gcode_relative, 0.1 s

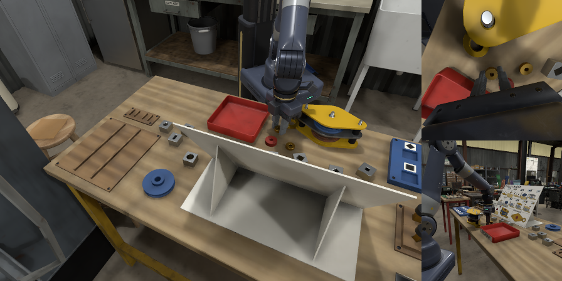R 396 -223 23, 0 0 -100, 99 14 0, 26. Camera 916 -630 607, -67 22 -70, 36 93 -6

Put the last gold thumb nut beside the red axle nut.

G91 G1 X0.2 Y-0.1 Z-2.8 A0.0 B0.0 C0.0 S0.2
